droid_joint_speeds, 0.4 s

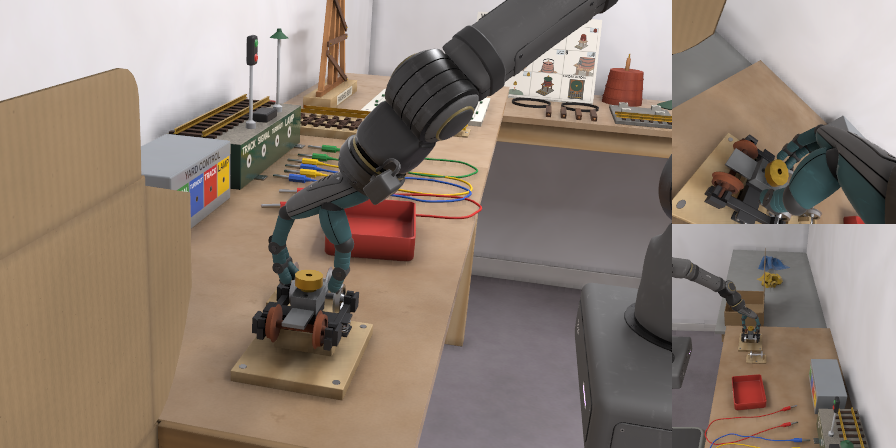R joints -31 7 -1 119 -45 35 77, 454 161 88, -1 0 -100, 97 -22 -1, 38, tips 12 14 104, 18 65 106, 3 64 105. Torso joints 495. Base. Camera 274 865 404, 21 -92 -34, -97 -23 5

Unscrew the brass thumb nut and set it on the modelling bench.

[-0.21, 0.67, -0.07, -0.93, 0.46, 1.40, 1.36, 0.52, 0.000, 0.000, 0.000, 0.000, 0.000, 0.000, 0.000, 0.000, 0.000, 0.000, 0.000, 0.000, 0.000]
